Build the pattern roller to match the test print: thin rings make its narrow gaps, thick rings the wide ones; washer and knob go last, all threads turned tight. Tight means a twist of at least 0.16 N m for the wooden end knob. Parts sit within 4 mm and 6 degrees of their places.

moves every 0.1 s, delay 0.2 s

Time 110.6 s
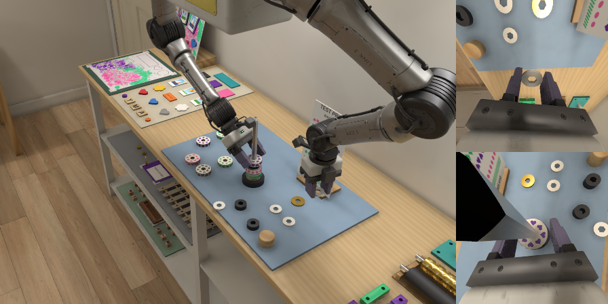C536 R520714534558567453437500422061e449635605 L558701488500600500594500535035e592606434

R481497520507500509500 L477475527500497500500
R477498528509500511505 L478475527500497500500
R477501537511502512500 L478475527500497500500
R479505543512504513500 L478475527500497501500
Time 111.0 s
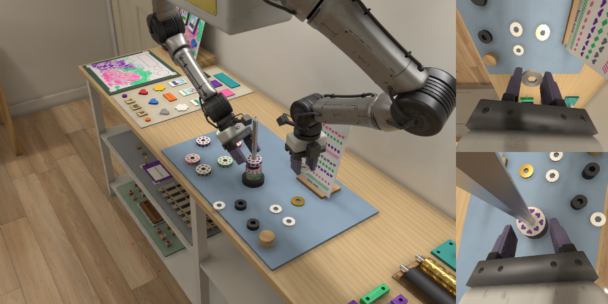C536 R515713538553573457437500422061e449632611 L549692498500600500592500538035e593609440

R484508550512504513500 L478475528500497501500
R486511552512504513500 L478476528500497500500
R486511552512505513500 L476478528500497500500
R487511552512505513500 L476481529500497500500
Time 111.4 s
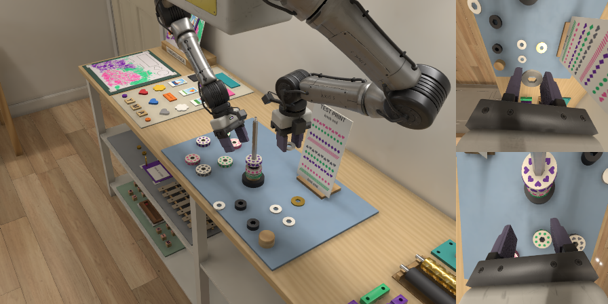C536 R506715559535589471434501425066e457621627 L539680511500600500590500543035e593613455

R487510552512505513500 L475486531500497500500
R486510552512505512500 L474490532500497500500
R487509550512505512500 L475495530500498500500
R488508545511504511500 L479498525500498500500
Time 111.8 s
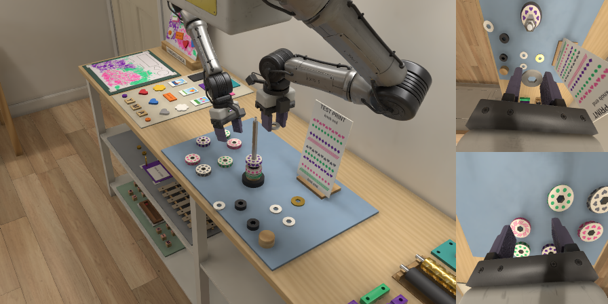C536 R500719578518597483429501430066e463614633 L530673522500600500589500547035e590617467

R492506533508503508500 L485500518
R495504522505502506500 L490500513500499500500
R497502510503501503500 L494501506
R500501504 L498500502
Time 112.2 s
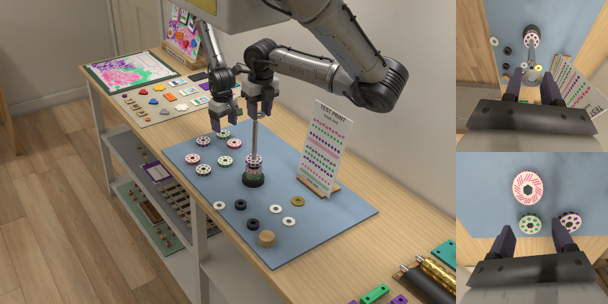C536 R496722597503600497425500434066e469608637 L521671533500600500587500549035e584621481

hold
hold
R500509499 L500506500
R500519499 L500512500
